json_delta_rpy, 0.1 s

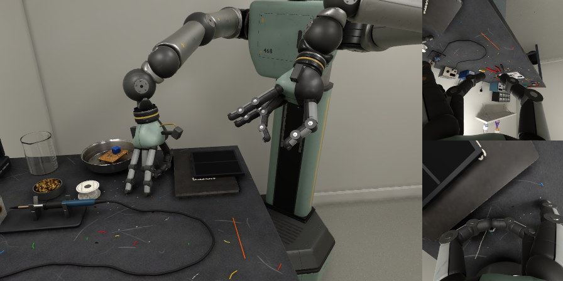R 729 -24 2, 0 21 -98, 98 19 5, 0, tips 0 -11 127, 23 86 141, 0 5 128, -23 98 133. L 686 269 177, 68 0 -73, -4 100 -4, 26, tips 0 23 145, 23 -103 129, 0 -21 147, -23 -99 133. Camera 1200 501 433, -72 -55 -43, -61 79 0

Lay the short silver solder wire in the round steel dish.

{"right": {"position": {"x": 0.1, "y": 0.0, "z": 1.8}, "grip": 0.05, "thumb": {"thumb_x": 0.0, "thumb_y": -4.3, "thumb_z": 1.1}, "index": {"index_x": 0.0, "index_y": 6.3, "index_z": -4.6}, "middle": {"middle_x": 0.0, "middle_y": 6.3, "middle_z": 1.2}, "ring": {"ring_x": 0.0, "ring_y": 3.1, "ring_z": -2.7}}}
